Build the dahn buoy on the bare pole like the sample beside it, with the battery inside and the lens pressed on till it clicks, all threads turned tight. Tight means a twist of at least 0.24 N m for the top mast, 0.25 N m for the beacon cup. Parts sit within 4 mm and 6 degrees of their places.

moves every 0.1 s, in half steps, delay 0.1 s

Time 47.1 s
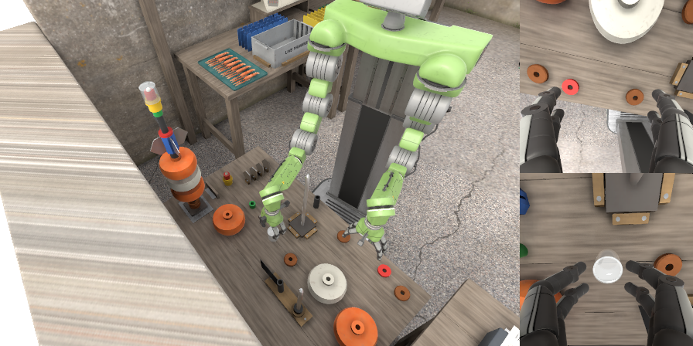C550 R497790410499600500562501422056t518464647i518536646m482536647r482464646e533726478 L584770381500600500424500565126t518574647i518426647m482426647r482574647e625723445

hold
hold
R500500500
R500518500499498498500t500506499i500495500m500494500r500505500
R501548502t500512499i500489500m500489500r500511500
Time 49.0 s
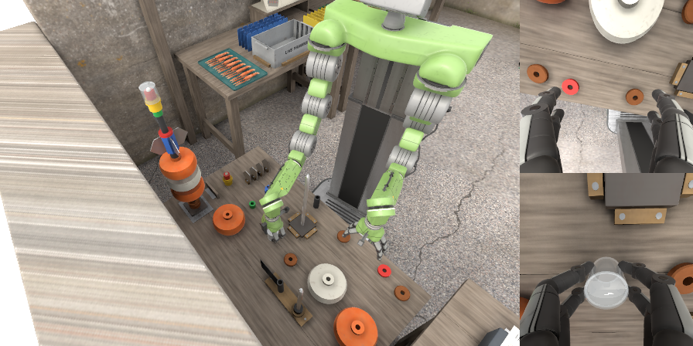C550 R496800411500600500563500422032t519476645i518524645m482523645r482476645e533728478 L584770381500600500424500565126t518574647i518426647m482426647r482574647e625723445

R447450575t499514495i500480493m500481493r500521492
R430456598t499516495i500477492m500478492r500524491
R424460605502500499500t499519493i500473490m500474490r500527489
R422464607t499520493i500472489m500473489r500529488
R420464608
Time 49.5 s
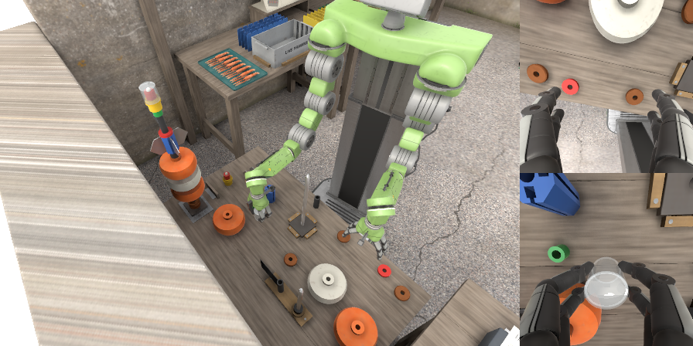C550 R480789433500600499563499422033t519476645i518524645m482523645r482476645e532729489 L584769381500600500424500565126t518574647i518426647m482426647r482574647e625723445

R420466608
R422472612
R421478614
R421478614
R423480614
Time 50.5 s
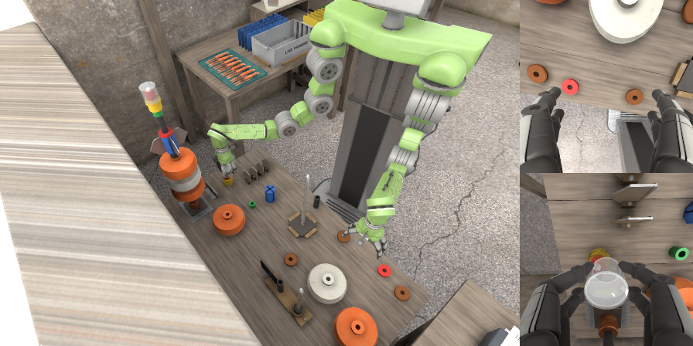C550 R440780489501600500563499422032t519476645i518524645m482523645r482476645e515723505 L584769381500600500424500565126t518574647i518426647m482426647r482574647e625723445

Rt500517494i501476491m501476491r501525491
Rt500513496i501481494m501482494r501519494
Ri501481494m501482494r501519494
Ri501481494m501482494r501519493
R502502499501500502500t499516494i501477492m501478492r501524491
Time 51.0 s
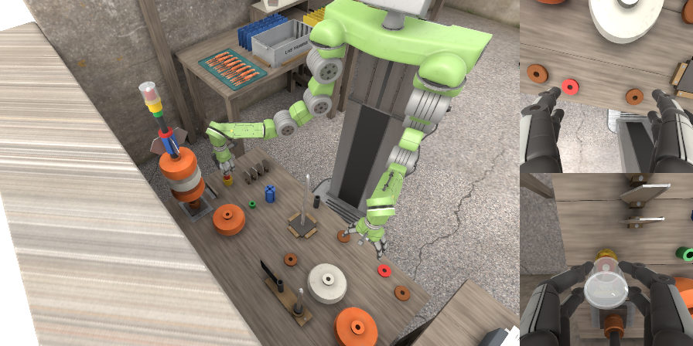C550 R439780490501600500563500422033t519476646i518525645m482523645r482476646e515723505 L584769381500600500424500565126t518574647i518426647m482426647r482574647e625723445

R503518497507500506500t499521492i501472489m501472489r501529488
R506534493510500509500i501471488m501472488r501530487
R506542493512500508500i501470488m501471488r501530487
R506540493510500509500i501470488m501471488r501530487
R503526497507500506500t499522491i501468486m501469487r501532486
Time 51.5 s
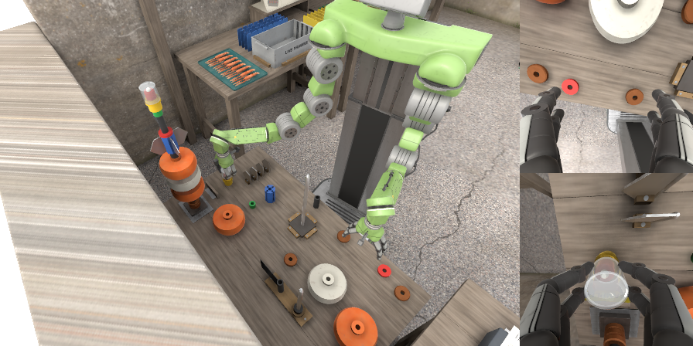C550 R440789489494599508563510423032t519476646i518524645m482523645r482476645e518727503 L584769381500600500424500565126t518574647i518426647m482426647r482574647e625723445

R503512501i501470487m501470487r501531486
R499502503t500521492i501470488m501471488r501530487
R500502504i501470488m501471488r501530487
R498500505
R500502504
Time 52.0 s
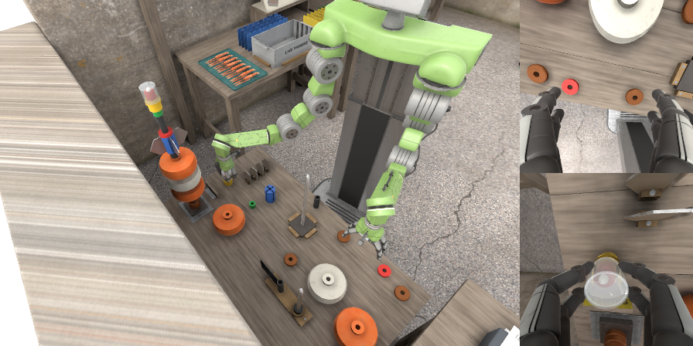C550 R440791490493599509562511423032t519476645i518524645m482523645r482477645e518727503 L584769381500600500424500565126t518574647i518426647m482426647r482574647e625723445

R500504504494500496500
R498504505489500493500
R498504505488500492500i501470487m501471488r501530487
R499504503491500493500i501470487m501471488r501530487
R503512501i501470487m501471488r501530487
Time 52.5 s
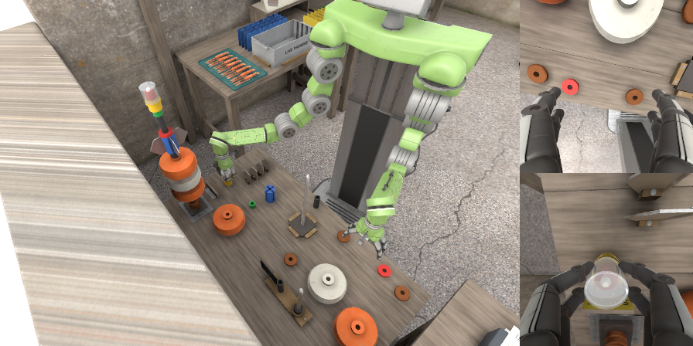C550 R439793490499600502563502422032t519476645i518524645m482523645r482476645e515726504 L584769381500600500424500565126t518574647i518426647m482426647r482574647e625723445

R504518499i501470487m501471488r501530487
R506522498i501470487m501472488r501530487
R506528498t499524490i501466485m501468485r501534484
R506528498499500498500t499527488i500462482m500463481r500538481
Rt499530486i500459479m500460478r500542477
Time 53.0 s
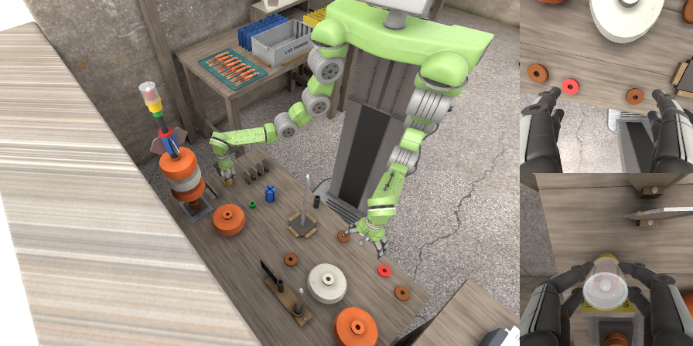C550 R439794490498600501563502422032t519476645i518524645m482522645r482476645e515726504 L585769381499600500424500565126t518574647i518426647m482426647r482574647e625723445

hold
Rr500541478
R506524500t499528487i500461480m500462480r500539479
R508512499499500496500t498525489i500464483m500465483r500536482
R508500499t498523490i500466485m500468485r500534484
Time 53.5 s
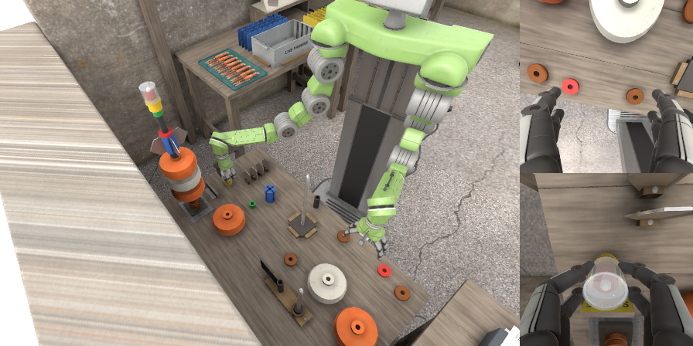C550 R439794490499600501563501422031t520477645i518524645m482522644r482477645e515726504 L585770381500600500424500565126t518574647i518426647m482426647r482574647e625723445

R508492497499500496500t498522491i500468486m500469486r500532485
R506484500i500469487m500470487r500531486
R504470500t499519493i500473489m500473489r500527489
R503462501t499515495i500476492m500477492r500523492
R502472499t499514495i500478492m500478492r500521492
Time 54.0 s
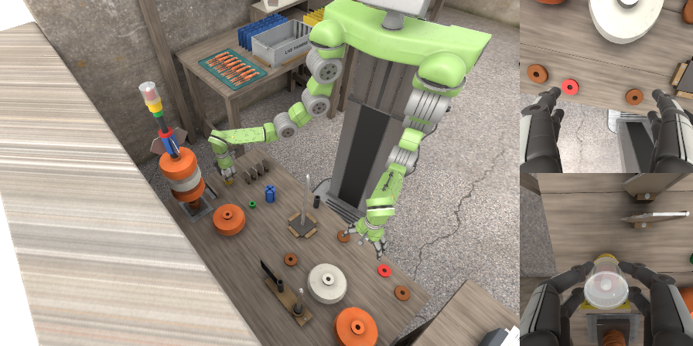C550 R440789490501600500563500422032t519476645i518524645m482523645r482476645e515726505 L584769381500600500424500565126t518574647i518426647m482426647r482574647e625723445

R502488499t499513496i500480493m500480493r500520493
Rt499515494i500477491m500477491r500523491
Rt499518494i500474490m500474490r500526490
Rt499520492i500471488m500471487r500529487
R503500501
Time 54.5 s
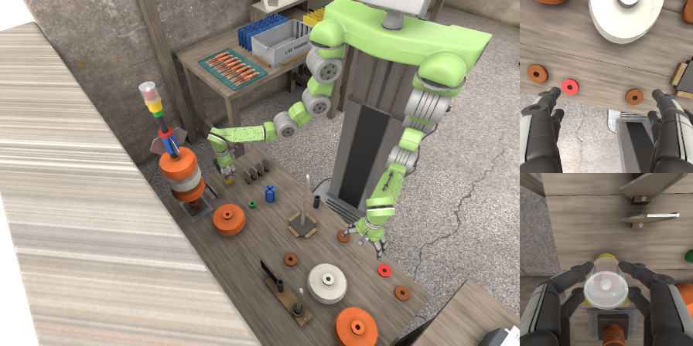C550 R440788490501600500563500422032t519476646i518524645m482523645r482476645e515725505 L584769381500600500424500565126t518574647i518426647m482426647r482574647e625723445

R503512501m500472488r500529488
R504524500501500502500
R503522501
R502514499
hold
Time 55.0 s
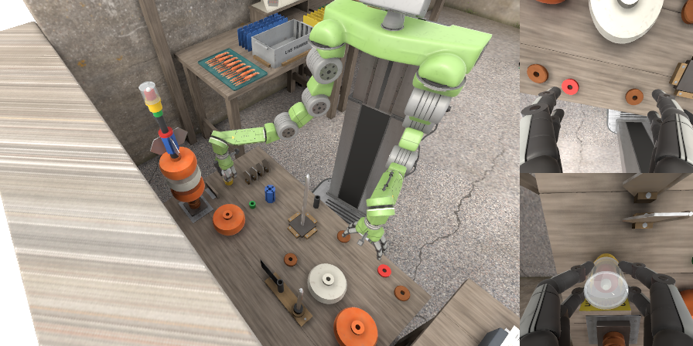C550 R440793490500600501563500422032t519476645i518524645m482523645r482476645e515726505 L584769381500600500424500565126t518574647i518426647m482426647r482574647e625723445

hold
hold
hold
R503500501t500515495i499478492m499478492r499522492
Rt500505499i500492498m500492498r500508498
R500500500t500499500i500501500m500501500r500499500
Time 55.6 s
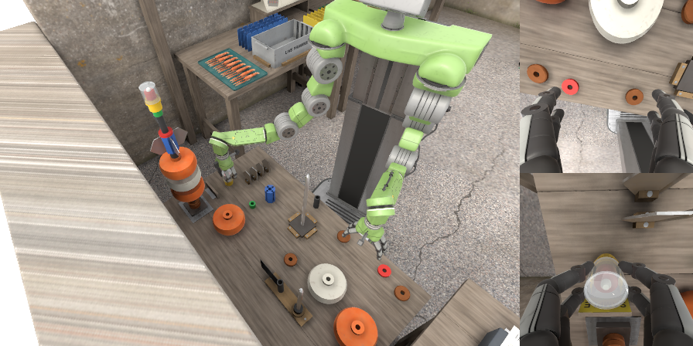C550 R440794490500600501563500422033t520476645i518525645m482523645r482476645e516727505 L584769381500600500424500565126t518574647i518426647m482426647r482574647e625723445

R500498500i500501500r500499500
Rt499499500i500501500m500501500r500499500
Rt500498500i500502500m500502500r500499500
Rt500494500i500506500m500507500r500494500
Rt499493501i500506501m500507501r500494501
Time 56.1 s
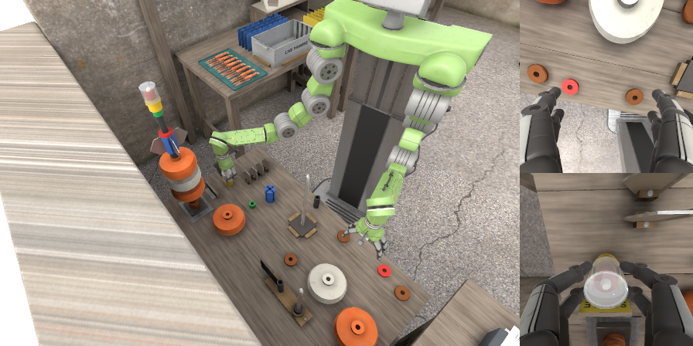C550 R440794490500600501563500422039t519473646i518528646m482526646r482473646e515727505 L584769381500600500424500565126t518574647i518426647m482426647r482574647e625723445

R503490501t499509499i500488498m500488498r500512498
R504478500t499521495i500473493m500472492r500527492
R502464499t500501500i500500501m500500501r500501500
R502450499t500504499i500494499m500495499r500507499
R504436492500512500500t500513496i500481494m500482494r500519494
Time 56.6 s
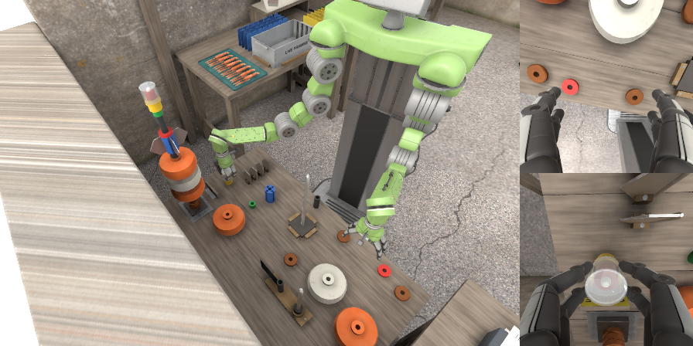C550 R440787490500600501563501422037t519474646i518526646m482525646r482475646e516725505 L584769381500600500424500565126t518574647i518426647m482426647r482574647e625723445

R506426483500530500500t500522492i500469487m500469487r500531487
R510434462500552500500t500521492i500469487m500469487r500531487
R514454439500572500500
R518478427500580500500m500471487
R520496427500580500500t499520492
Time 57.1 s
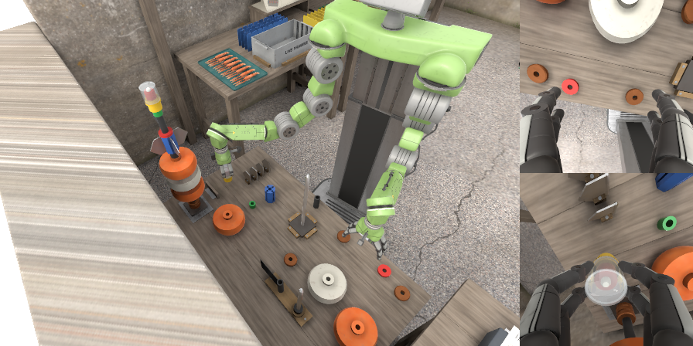C550 R442774480500600501524501403032t520476646i518524646m482522646r482476646e516723502 L584769381500600500424500565126t518574647i518426647m482426647r482574647e625723445

R523506434498572501500
R523508440498560501500
R517506460497540499500
R508500482498518501500
R504498499500504500500
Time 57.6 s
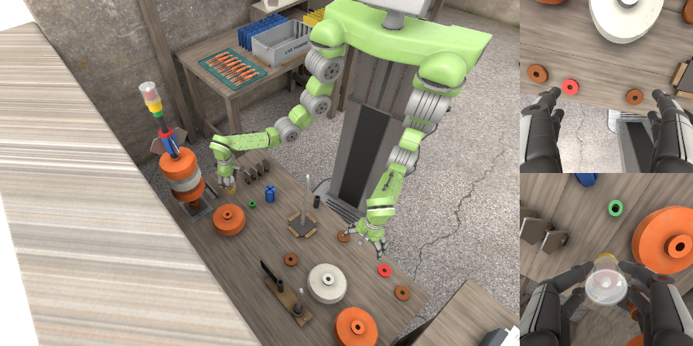C550 R447776465500600501471501404032t519476646i518524646m482523646r482476646e516725496 L584769381500600500424500565126t518574647i518426647m482426647r482574647e625723445

hold
hold
hold
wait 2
B499500499
hold
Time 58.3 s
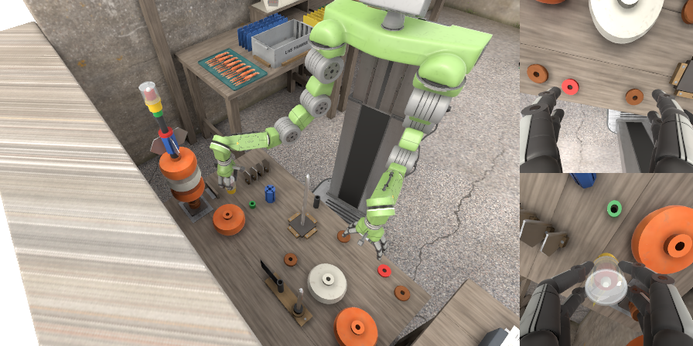C550 R447776465500600501471501404032t519476646i518524646m482523646r482476646e516725496 L584769381500600500424500565126t518574647i518426647m482426647r482574647e625723445

B498501499
hold
B498501498
B497501498
B496501498
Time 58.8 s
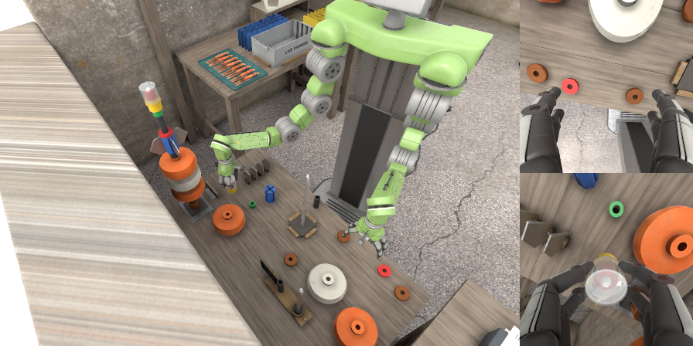C550 R448776466500600501471501404032t519476646i518524646m482523646r482476646e517725497 L585770382500600500424500565126t518574647i518426647m482426647r482574647e626723446

Re503494501 B497501498
B497502497
R502498499 B496502497
B495502497
Rt499520493i501469487m501471487r501530487 B495502497
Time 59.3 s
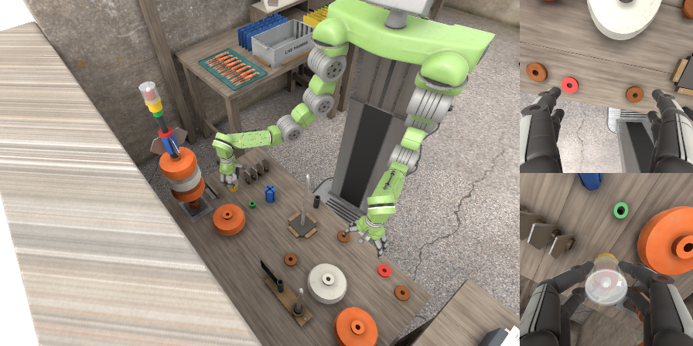C550 R450776469500600501470501405032t519476646i518524646m482523646r482476646e520725499 L585770383500600500425500566126t518574647i518426647m482426647r482574647e627723446

B496502497
B496501497
B495502497
B495502497
B495502497
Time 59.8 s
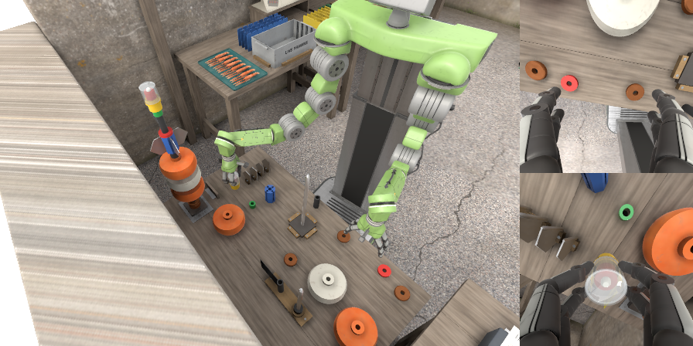C550 R452776472500600501469501405032t519476646i518524646m482523646r482476646e522725501 L587769385500600500426500567126t518574647i518426647m482426647r482574647e629723447

Ri501470487m501471487r501530487 B495502497
Ri501470487m501471487r501530487 B495502496
Ri501470487m501471487r501530487 B495502496
Ri501470487m501471487r501530487 B495502497
Ri501470487m501471487r501530487 B495502497
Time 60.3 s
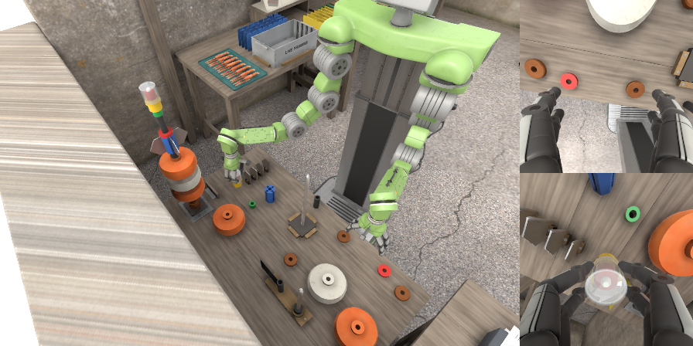C550 R454776475500600501467501405032t519476646i518524646m482523646r482476646e525725503 L588769386500600500427500568126t518574647i518426647m482426647r482574647e631723448

Ri501470487m501471487r501530487 B495502497
Ri501470487m501471487r501530487 B495502497
Ri501470487m501471487r501530487 B496501497
Ri501470487m501471487r501530487 B496501497
Ri501470487m501471487r501530487 B496501498
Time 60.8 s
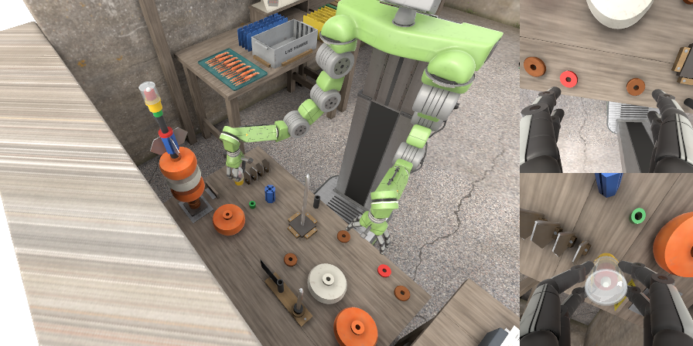C550 R456776478500600501467501406032t519476646i518524646m482523646r482476646e527725505 L589769388500600500427500569126t518574647i518426647m482426647r482574647e632723449

Ri501470487m501471487r501530487 B496502498
Ri501469487m502471487r502530487 B497502498
Ri502469487m502471487r502530487 B497501498
Ri502469487m502471487r502530487 B498501498
Ri502470487m502471487r502530487 B498501498
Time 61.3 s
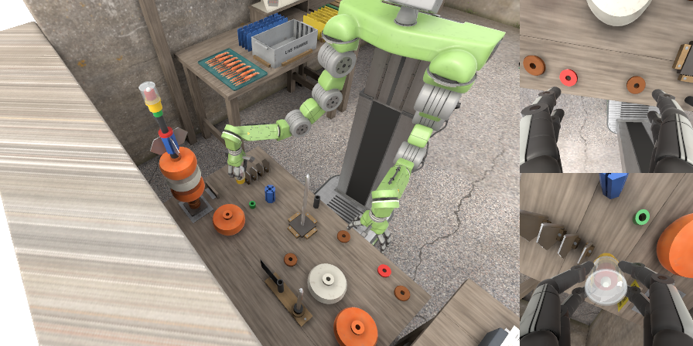C550 R458776480500600501466501406032t519476646i518524646m482523646r482476646e529725507 L590769389500600500428500569126t518574647i518426647m482426647r482574647e634723450

Ri502470487m502471487r502530487
Ri502469487m502471487r502530487 B498500499
Ri502469486m502471487r502530487
Ri502469486m502471487r502530487
Ri502469486m502471487r502530487
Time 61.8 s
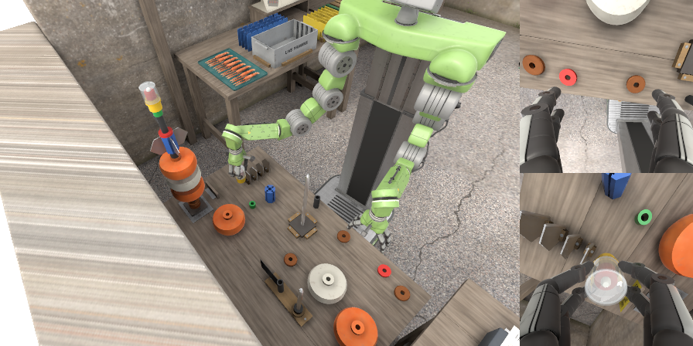C550 R458776481500600501465501406032t519476646i518524646m482523646r482476646e529725508 L590769389500600500428500570126t518574647i518426647m482426647r482574647e634723450

Ri502470487m502471487r502530487
Ri502470487m502471487r502530487
Ri502469486m502471487r502530487 B499501499
Ri502469486m502471487r502530487 B498501499
Ri502469486m502471487r502530487 B498501499
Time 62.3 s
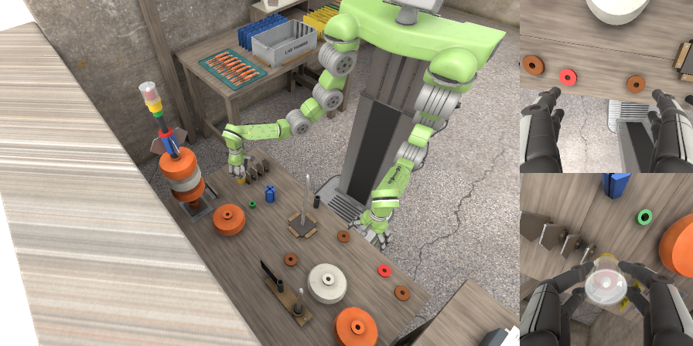C550 R459776481500600501465501406032t519476646i518524646m482523646r482476646e530725508 L590770389500600500428500570126t518574647i518426647m482426647r482574647e635723450

Ri502470486m502471487r502531487 B498501499
Ri502470486m502471487r502531487 B497501498
Ri502470487m502471487r502530487 B496501497
Rt498520493i502470487m502471487r502531487 B496501497
Ri502470487m502471487r502531487 B497502498
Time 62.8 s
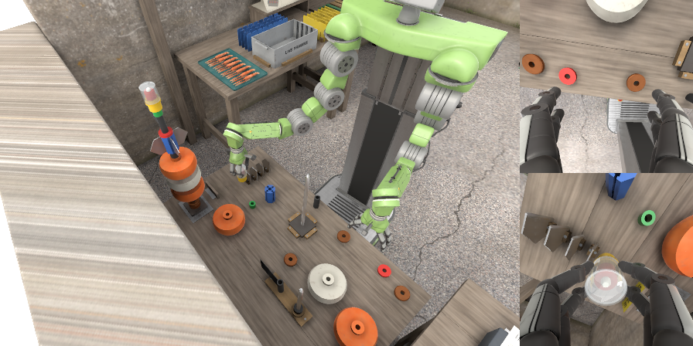C550 R460776483500600501464501407032t519476646i518524646m482523646r482476646e532725509 L591769390500600500429500570126t518574647i518426647m482426647r482574647e636723451

Ri502470487m502471487r502530487 B496502498
Ri502470487m502471487r502530487 B496502497
Ri502470487m502471487r502530487 B496501497
Ri502470487m502471487r502530487 B496502497
Ri502470487m502471487r502530487 B495502497
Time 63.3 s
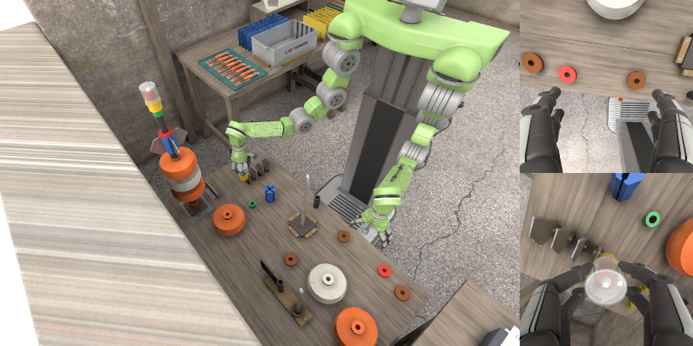C550 R462776486500600501464501407032t518475646i518524646m482523646r482476646e534725511 L592769391500600500430500571126t518574647i518426647m482426647r482574647e638723451

Ri502470487m502471487r502530487 B495502497
Ri502470487m502471487r502530487 B495502497
Ri502470486m502471487r502530486 B495502496
Ri502470487m502471488r502530487 B495502496
Ri502470487m502471488r502530487 B494502496
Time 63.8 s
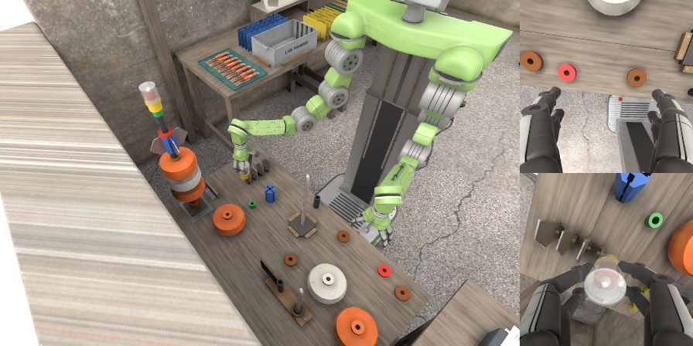C550 R464775487499600499463499407033t518476646i518525645m482524645r482477646e537725513 L593770393500600500430500572126t518574647i518426647m482426647r482574647e640723452

Ri502469487m502470488r502529487 B494502496
Rt500520491i500469487r500529487 B495502496
B495502496
B495501496
B495501497
